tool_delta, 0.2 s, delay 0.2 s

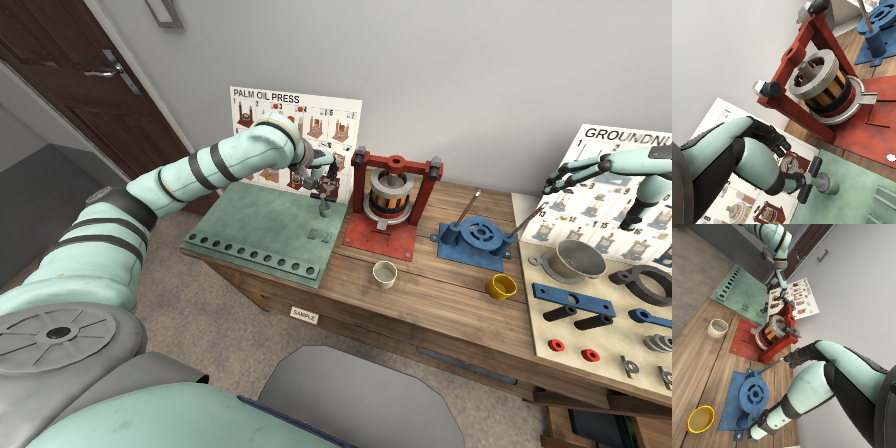R 361 275 216, 0 100 0, -67 0 74, 81, tips 13 -10 103, 18 89 104, 3 90 105. L -48 398 412, -2 100 7, -66 4 -75, 33, tips 13 -16 104, 18 -62 105, 3 -62 105. Base. Head 18 46. Camera 568, -4 82 58, 100 5 0

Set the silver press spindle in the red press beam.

R500500500t500500500i500500500 L480492549494505458499t500499500i500500500m500500500 B500500500 E499500
